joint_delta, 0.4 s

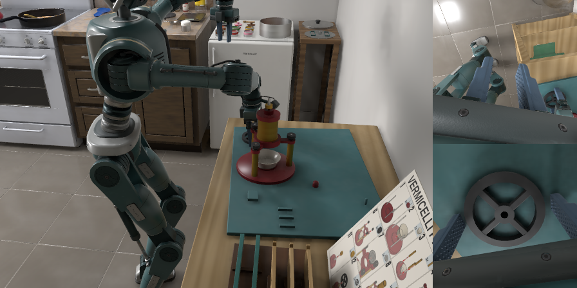R joints 90 14 -113 92 -97 68 -81, 452 -27 875, 10 -4 -99, -31 -95 0, 110. L joints 119 73 -96 115 -73 106 -82, 367 337 1134, 0 0 -100, 82 -58 0, 31. Torso joints 429. Base. Camera 249 -1336 1608, 4 86 -50, 100 -5 -1

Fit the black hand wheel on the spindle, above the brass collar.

R500500500500500500500475 B500500500
